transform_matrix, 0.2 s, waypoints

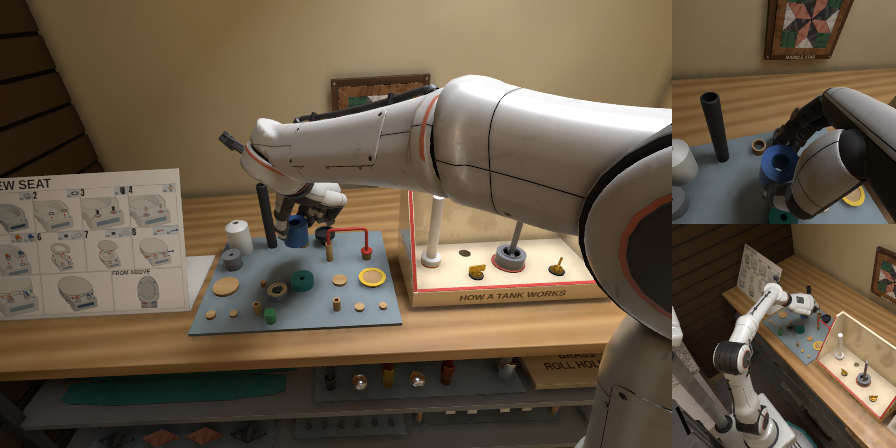R 600 312 138, 24 33 -92, 80 -60 -1, 47, tips 21 31 176, 34 98 178, 9 100 178, -14 61 80, -31 60 73. Base. Camera -14 215 531, 84 1 -54, -2 -100 -5
matrix: 0.550 0.801 0.236 0.600 0.732 -0.599 0.325 0.312 0.402 -0.006 -0.916 0.138; gripper: 0.047; thumb: 0.021 0.031 0.176; index: 0.034 0.098 0.178; middle: 0.009 0.100 0.178; ring: -0.014 0.061 0.080; little: -0.031 0.060 0.073
base: 0.000 0.000 0.000

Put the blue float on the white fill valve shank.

matrix: 0.564 0.790 0.241 0.587 0.726 -0.613 0.311 0.272 0.394 -0.001 -0.919 0.170; gripper: 0.032; thumb: 0.022 0.046 0.174; index: 0.033 0.089 0.176; middle: 0.009 0.093 0.176; ring: -0.014 0.062 0.079
